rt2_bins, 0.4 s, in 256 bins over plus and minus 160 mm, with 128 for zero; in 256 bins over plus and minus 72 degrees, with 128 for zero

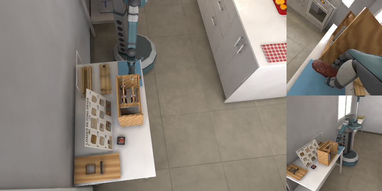R 280 -694 862, 3 0 -100, 25 -97 0, 34, tips 16 21 124, 21 68 125, 4 71 125. Base. Camera 647 -1460 2426, -13 38 -92, 93 36 1

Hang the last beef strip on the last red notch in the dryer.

0 107 161 138 119 135 138 205 128 128 128 128 128 128 128 128 128 128 128 128
